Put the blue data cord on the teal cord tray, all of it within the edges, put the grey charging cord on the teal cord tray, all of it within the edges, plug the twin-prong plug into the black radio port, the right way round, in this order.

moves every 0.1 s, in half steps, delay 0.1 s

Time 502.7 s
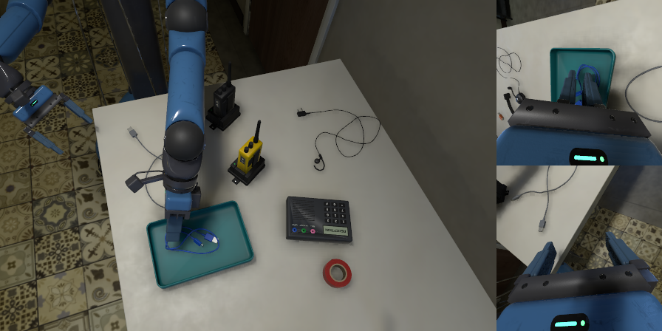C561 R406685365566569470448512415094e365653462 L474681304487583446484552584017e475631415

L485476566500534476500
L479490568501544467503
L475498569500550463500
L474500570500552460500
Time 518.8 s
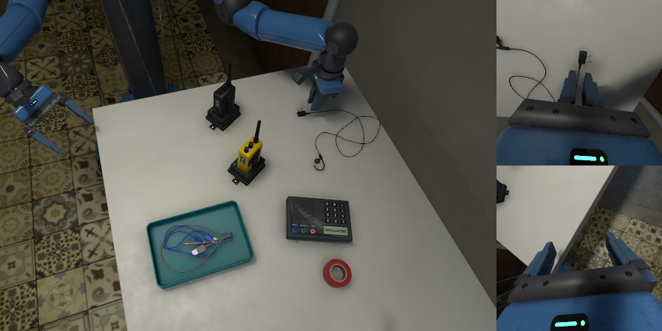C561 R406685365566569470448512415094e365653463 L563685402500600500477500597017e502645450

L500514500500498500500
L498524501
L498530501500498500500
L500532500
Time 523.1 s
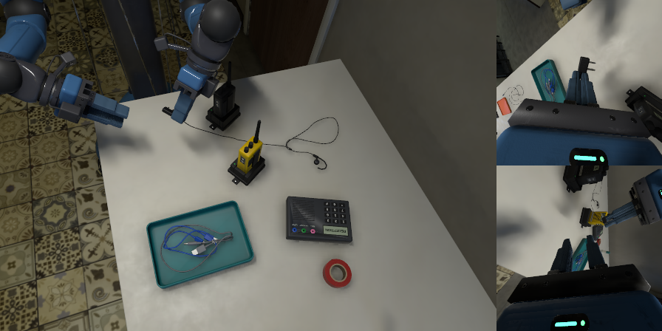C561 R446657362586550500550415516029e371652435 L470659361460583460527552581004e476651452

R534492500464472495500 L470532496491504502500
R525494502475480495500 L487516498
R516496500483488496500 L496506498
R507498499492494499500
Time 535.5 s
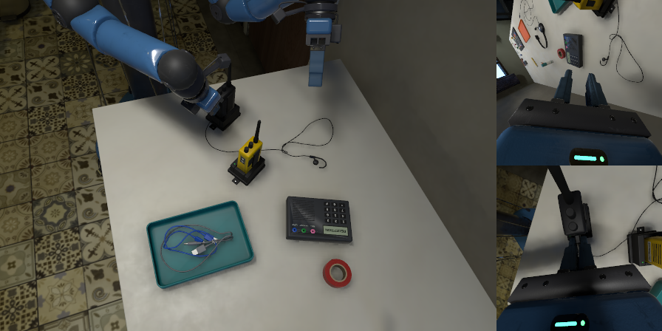C561 R492674386526591533579500438008e414629415 L549638378506573432526565572028e497647454

hold
hold
hold
hold
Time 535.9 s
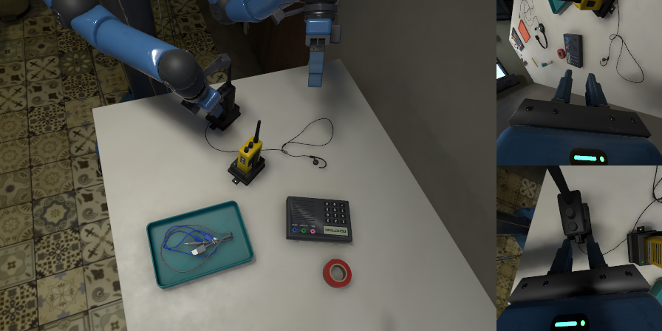C561 R492674386525591533579500439030e414629415 L549638378506573432526565572028e497647454

R499498498
R496496495
R491492489
R482484479
R475478468500500500507
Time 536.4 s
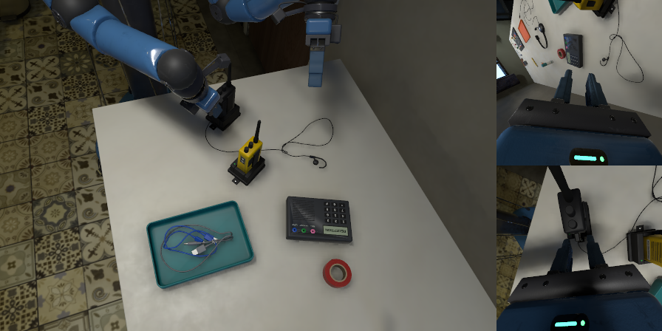C561 R490673384525591533579500439030e413629414 L549638378506573432526565572028e497647454

R468474459
R461470452500500500516
R456470446
R457472444500500500509
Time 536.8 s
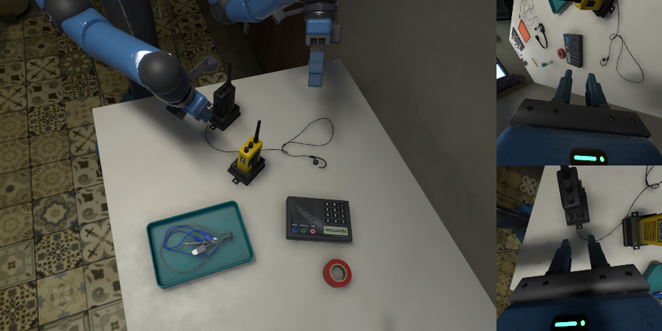C561 R483667374525591532579500438046e411628409 L549638378506573432526565572028e497647454

R468478457
R479486473
R490494488
hold
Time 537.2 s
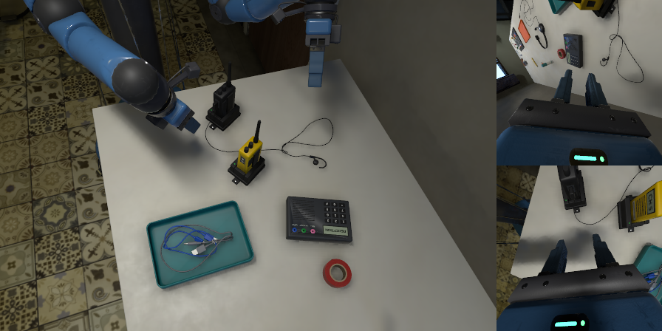C561 R476663366525591533579500438050e409626405 L549638378506573432526565572028e497647454

hold
hold
hold
hold
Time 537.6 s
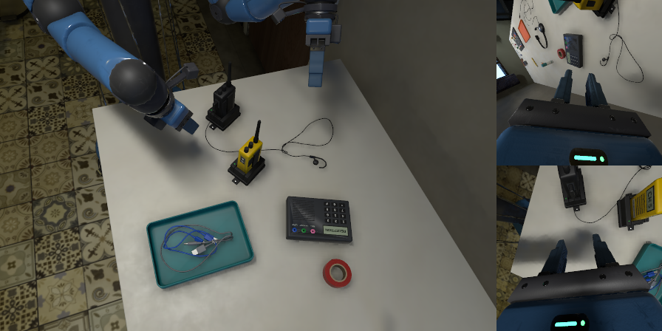C561 R476663366525591532579500439050e409626405 L549638378506573432526565572028e497647454

hold
hold
hold
hold
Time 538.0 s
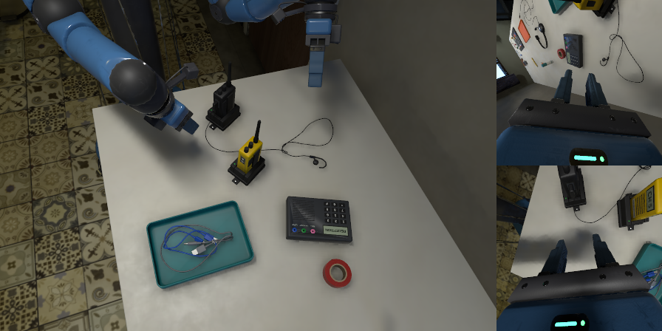C561 R476663366525591532579500439050e409626405 L549638378506573432526565572028e497647454

done
